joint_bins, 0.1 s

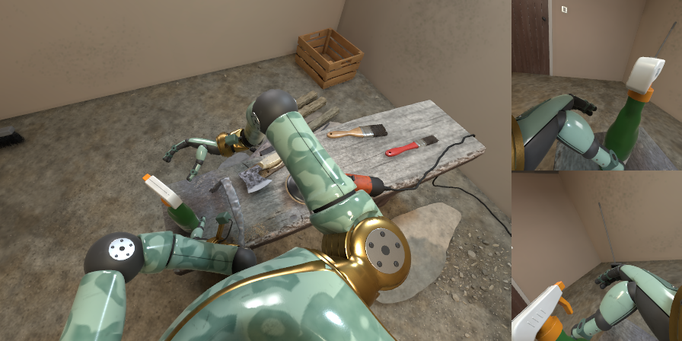R joints 106 9 -7 80 -80 77 104, 462 -72 184, -20 94 -29, 97 22 4, 73, tips 12 -3 104, 18 82 106, 3 82 105. L joints 83 -23 50 99 56 115 50, 350 -4 105, 80 -17 -57, -20 -98 0, 81, tips 13 11 103, 18 -89 104, 3 -90 105. Torso joints 375. Camera 110 -44 650, 41 -32 -85, -61 -79 0

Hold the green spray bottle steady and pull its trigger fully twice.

128 127 128 128 129 128 127 231 128 128 128 128 128 128 128 128 128 127 127 127 127 127 128 130 255 128 128 128 128 128 128 128 128 128 128
